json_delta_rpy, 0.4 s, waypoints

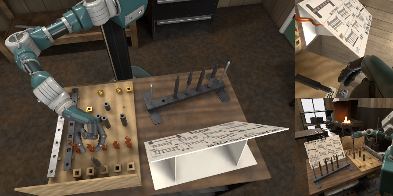R 520 -571 220, 72 -56 -42, 62 79 1, 29, tips 15 25 124, 24 68 125, 6 69 125, -10 40 66, -22 39 60. Base. Camera 799 -569 823, -39 36 -85, 72 70 -4

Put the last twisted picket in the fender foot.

{"arm": {"position": {"x": 17.6, "y": -13.1, "z": -27.5}, "rotation": {"roll": -0.5, "pitch": -0.1, "yaw": -0.6}, "thumb": {"thumb_x": -0.1, "thumb_y": 0.1, "thumb_z": 0.2}, "index": {"index_x": 0.1, "index_y": 0.2, "index_z": 0.0}, "middle": {"middle_x": 0.0, "middle_y": 0.2, "middle_z": 0.1}, "ring": {"ring_x": 0.5, "ring_y": 0.0, "ring_z": -0.3}, "little": {"little_x": -0.2, "little_y": 0.0, "little_z": -0.3}}}
